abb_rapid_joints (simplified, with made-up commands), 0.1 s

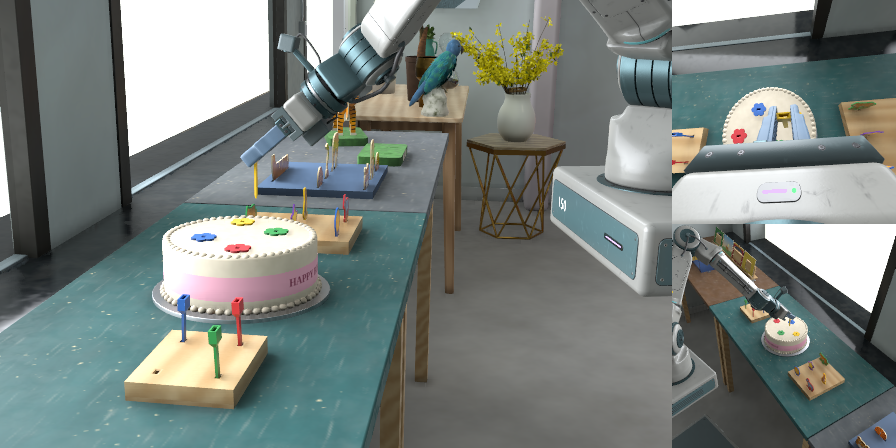R joints -43 54 -67 126 136 41 78, 621 -100 194, 73 -18 -66, -24 -97 0, 18. Torso joints 578. Camera 596 1168 429, -7 -96 -26, -100 7 0
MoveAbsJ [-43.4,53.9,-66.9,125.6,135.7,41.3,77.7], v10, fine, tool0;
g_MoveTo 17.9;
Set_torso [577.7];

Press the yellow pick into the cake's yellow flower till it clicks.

MoveAbsJ [-40.6,54.0,-67.1,126.1,135.0,43.8,76.1], v200, fine, tool0;
g_MoveTo 0.0;
